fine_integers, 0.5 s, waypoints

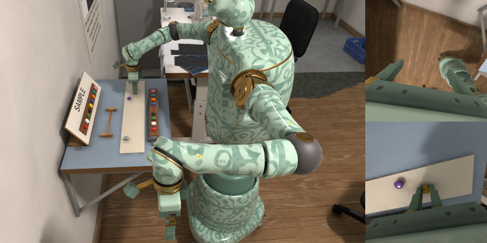R 461 -300 872, -1 0 -100, -3 -100 0, 20. L 365 546 1057, 0 0 -100, 0 -100 0, 110. Base. Camera 400 966 1712, -11 -76 -64, -99 12 3
46107,-29982,87199,-31387,538,175,1969,36461,54578,105666,31413,14,-11,11000,0,0,0

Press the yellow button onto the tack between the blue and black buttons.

45955,-29640,89183,-31390,523,158,0,36467,54588,105647,31413,15,-7,11000,-5,-4,-1
